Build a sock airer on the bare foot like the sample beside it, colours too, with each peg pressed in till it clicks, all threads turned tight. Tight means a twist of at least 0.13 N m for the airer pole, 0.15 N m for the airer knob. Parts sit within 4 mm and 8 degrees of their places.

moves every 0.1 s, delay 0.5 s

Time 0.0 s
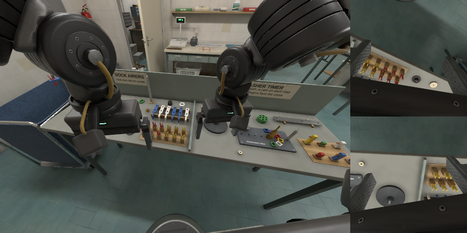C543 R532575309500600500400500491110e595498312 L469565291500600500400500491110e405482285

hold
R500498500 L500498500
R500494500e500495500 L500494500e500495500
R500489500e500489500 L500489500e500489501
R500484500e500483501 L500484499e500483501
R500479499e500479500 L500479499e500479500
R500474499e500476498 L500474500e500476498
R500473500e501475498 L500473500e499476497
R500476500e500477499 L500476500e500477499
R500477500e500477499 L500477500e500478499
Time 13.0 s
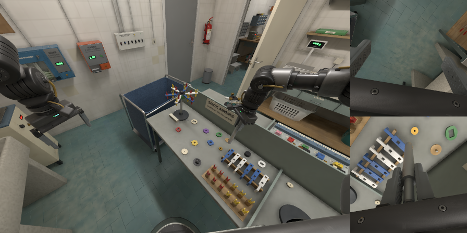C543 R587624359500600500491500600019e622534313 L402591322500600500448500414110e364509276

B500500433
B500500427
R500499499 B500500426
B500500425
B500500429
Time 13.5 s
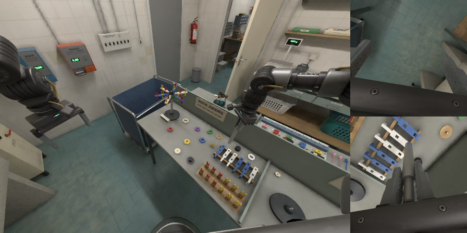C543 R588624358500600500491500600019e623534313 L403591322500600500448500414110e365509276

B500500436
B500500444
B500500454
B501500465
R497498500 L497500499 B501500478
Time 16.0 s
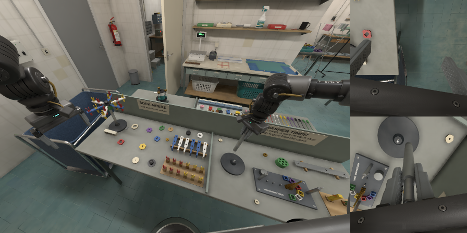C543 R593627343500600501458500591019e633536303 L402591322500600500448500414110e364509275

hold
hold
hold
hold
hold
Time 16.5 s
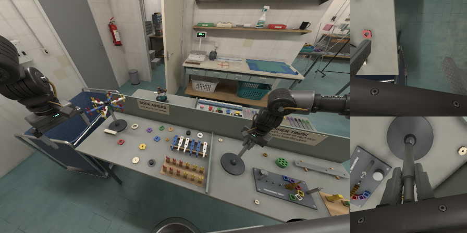C543 R596638336500600500445500584019e637542300 L402591322500600500448500414110e364509275

hold
R499500500
R498501501
R496503502
R496503502
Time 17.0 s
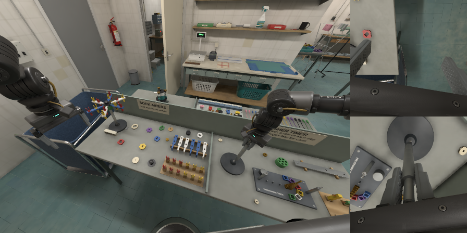C543 R596638337500600500446500584019e637542301 L402591322500600500448500414110e364509276

R498504501
R500505500e498499502
R501506499
R500505500
R500505500
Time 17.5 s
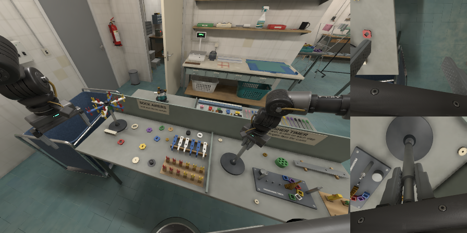C543 R595638337500600500446500584019e636542302 L402591322500600500448500414110e364509276

R500505500
R500505500
R500506500
R500505500
R500505499e502507499
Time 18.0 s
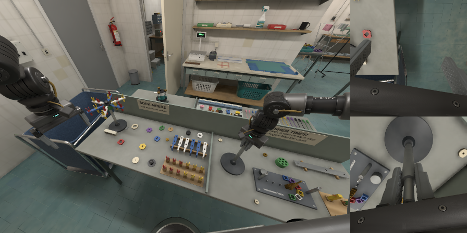C543 R594641338500600500446500584019e635543303 L402591322500600500448500414110e364509276

hold
R500499500e500498500
Re499496501
hold
hold
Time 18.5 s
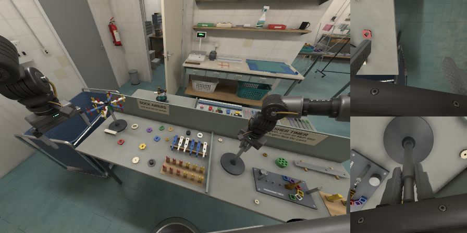C543 R594644338500600500446500584019e634544304 L402591322500600500448500414110e364509275

hold
hold
R499500500500524500500
R499500500500548500500
R499501499500559500500
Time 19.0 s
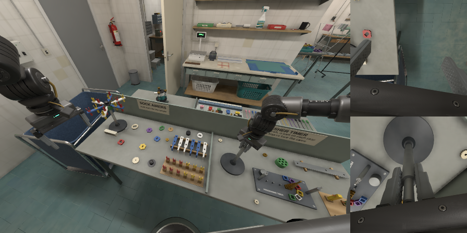C543 R594645338500600500446500584019e635545304 L402591322500600500448500414110e364509276

R499501499500560500500e500503500
R499501499500560500500
R499501499500561500500
R499501499500560500500
R499501498500561500500e501504499
R499501498500561500500
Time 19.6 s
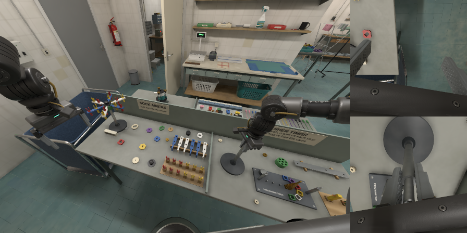C543 R594645338500600500507500600019e635547303 L402591322500600500448500414110e364509276

R499501498500560500500
R498501498500561500500e500503500
R498501498500561500500
R498501498500560500500
R498501498500560500500
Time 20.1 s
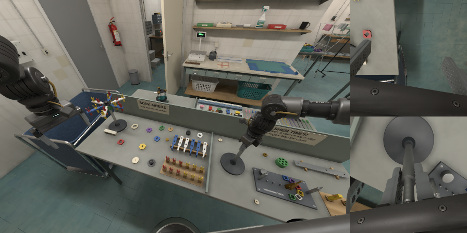C543 R594644338500600500591500540019e635548303 L402591322500600500448500414110e364509275

R498501498500560500500e501503499
R497501498500561500500
R497501498500560500500
R497501499500560500500
R497501499500560500500e500503500
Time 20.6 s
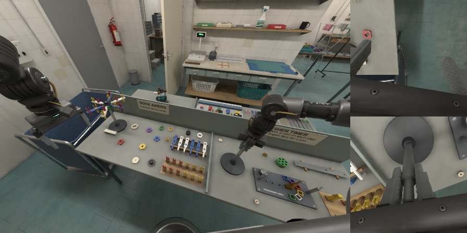C543 R595645338500600500572500430019e636551302 L402591322500600500448500414110e364509275

R497501499500560500500
R497501499500560500500
R497501500500561500500e500503500
R498501500500560500500
R498501500500561500500
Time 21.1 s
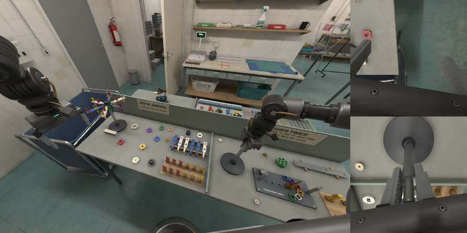C543 R595645338500600500471500404019e636552302 L402591322500600500448500414110e363509276

R498501500500561500500e500501502
R498501500500556500500
R498501500500536500500
R498501500500514500500
hold
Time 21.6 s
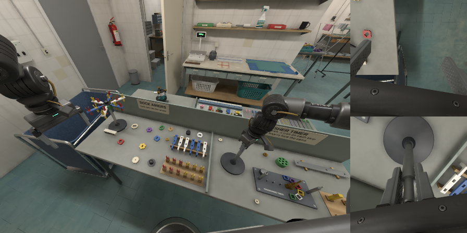C543 R595644338500600500405500470019e637553301 L402590322500600500448500414110e364508276

hold
R499499500500500500500
hold
hold
hold
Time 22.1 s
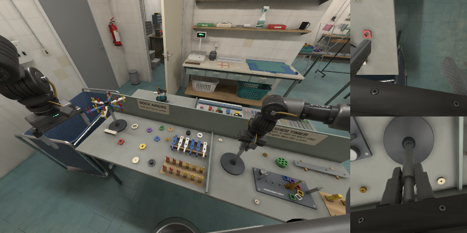C543 R594645338500600500406500534019e637554301 L402591322500600500448500414110e364509276

R500499500500500500500
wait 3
R499499500500500500512
hold
hold
R500500499
hold
R500501500500484500500
R500501500500460500500
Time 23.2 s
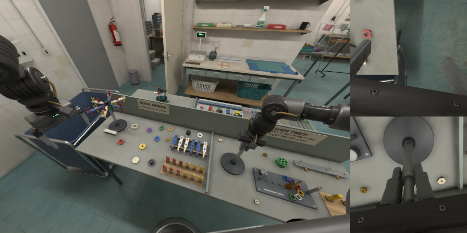C543 R595645338500600500406500534019e637554301 L402591322500600500448500414110e364509276

R500500500500444500500
R500499500500439500500e500495501
R500499500500439500500
R500500500500438500500
R500500500500438500500
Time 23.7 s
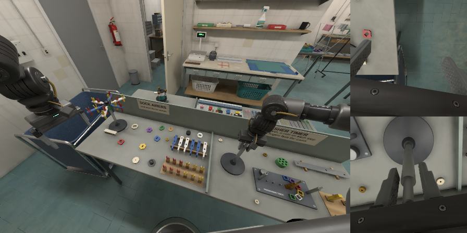C543 R594645338500600500402500519031e637554301 L402591322500600500448500414110e364509276

R500500500500438500500e500495501
R500500500500438500500
R500500500500439500500
R500499500500439500500e500494501
R500500499500438500500
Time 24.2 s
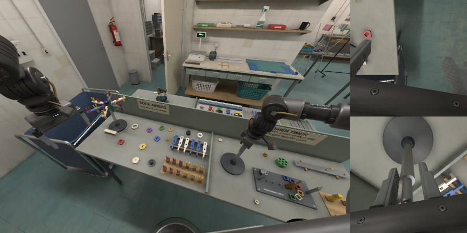C543 R595645338500600500437500422031e637553301 L402591322500600500448500414110e364509276

R500500499500438500500
R500500500500438500500
R500499501500439500500e498495502
R500500500500439500500
R500500500501439500500
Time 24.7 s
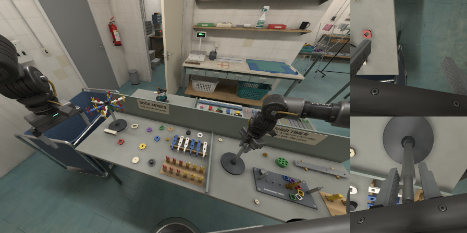C543 R595645338500600500541500409031e636551302 L402591322500600500448500414110e364509276

R500500499500438500500e499496501
R500500500500438500500
R500500500500439500500
R500500500500439500500e500496500
R500499500500439500500
